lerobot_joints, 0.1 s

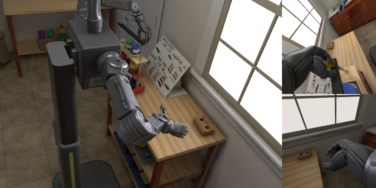R joints 77 102 -126 136 -24 -34 160, 371 -330 303, 46 54 -71, 77 -64 0, 24, tips 13 21 104, 18 58 106, 3 58 105, -11 58 103, -23 60 91. L joints 113 79 -117 107 118 -57 -46, 453 311 418, -1 1 -100, -43 90 1, 33, tips 12 -17 104, 18 -62 106, 3 -62 105, -11 -56 102, -23 -58 92. Torso joints 923. Base. Camera -264 -1059 1240, 38 68 -63, 91 -40 11
{"right_j1.pos": 77.1, "right_j2.pos": 101.9, "right_j3.pos": -125.9, "right_j4.pos": 135.7, "right_j5.pos": -24.4, "right_j6.pos": -34.2, "right_j7.pos": 159.9, "right_grip.pos": 30, "right_thumb_x.pos": 12.7, "right_thumb_y.pos": 21.2, "right_thumb_z.pos": 104.4, "right_index_x.pos": 17.8, "right_index_y.pos": 57.6, "right_index_z.pos": 105.6, "right_middle_x.pos": 3.0, "right_middle_y.pos": 57.7, "right_middle_z.pos": 105.1, "right_ring_x.pos": -10.8, "right_ring_y.pos": 57.9, "right_ring_z.pos": 102.5, "right_little_x.pos": -23.0, "right_little_y.pos": 59.6, "right_little_z.pos": 91.5, "left_j1.pos": 112.8, "left_j2.pos": 79.3, "left_j3.pos": -116.9, "left_j4.pos": 107.2, "left_j5.pos": 118.3, "left_j6.pos": -57.3, "left_j7.pos": -46.2, "left_grip.pos": 41, "left_thumb_x.pos": 12.0, "left_thumb_y.pos": -16.8, "left_thumb_z.pos": 104.3, "left_index_x.pos": 18.3, "left_index_y.pos": -62.4, "left_index_z.pos": 105.7, "left_middle_x.pos": 2.9, "left_middle_y.pos": -61.8, "left_middle_z.pos": 105.3, "left_ring_x.pos": -10.7, "left_ring_y.pos": -56.3, "left_ring_z.pos": 102.2, "left_little_x.pos": -23.3, "left_little_y.pos": -58.0, "left_little_z.pos": 91.9, "t1.pos": 923.3, "forward.pos": 0.0, "left.pos": 0.0, "turn_left.pos": 0.0}

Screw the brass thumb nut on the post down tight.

{"right_j1.pos": 77.2, "right_j2.pos": 101.8, "right_j3.pos": -125.9, "right_j4.pos": 135.6, "right_j5.pos": -24.3, "right_j6.pos": -34.2, "right_j7.pos": 159.9, "right_grip.pos": 30, "right_thumb_x.pos": 12.7, "right_thumb_y.pos": 21.2, "right_thumb_z.pos": 104.4, "right_index_x.pos": 17.8, "right_index_y.pos": 57.6, "right_index_z.pos": 105.6, "right_middle_x.pos": 3.0, "right_middle_y.pos": 57.7, "right_middle_z.pos": 105.1, "right_ring_x.pos": -10.8, "right_ring_y.pos": 57.9, "right_ring_z.pos": 102.5, "right_little_x.pos": -23.0, "right_little_y.pos": 59.6, "right_little_z.pos": 91.5, "left_j1.pos": 114.9, "left_j2.pos": 85.5, "left_j3.pos": -117.3, "left_j4.pos": 120.9, "left_j5.pos": 87.9, "left_j6.pos": -49.9, "left_j7.pos": 4.1, "left_grip.pos": 48, "left_thumb_x.pos": 11.8, "left_thumb_y.pos": -14.4, "left_thumb_z.pos": 104.3, "left_index_x.pos": 18.2, "left_index_y.pos": -65.0, "left_index_z.pos": 105.6, "left_middle_x.pos": 2.9, "left_middle_y.pos": -63.8, "left_middle_z.pos": 105.3, "left_ring_x.pos": -10.7, "left_ring_y.pos": -64.6, "left_ring_z.pos": 102.2, "left_little_x.pos": -23.2, "left_little_y.pos": -66.3, "left_little_z.pos": 91.8, "t1.pos": 923.3, "forward.pos": 0.0, "left.pos": 0.0, "turn_left.pos": 0.0}
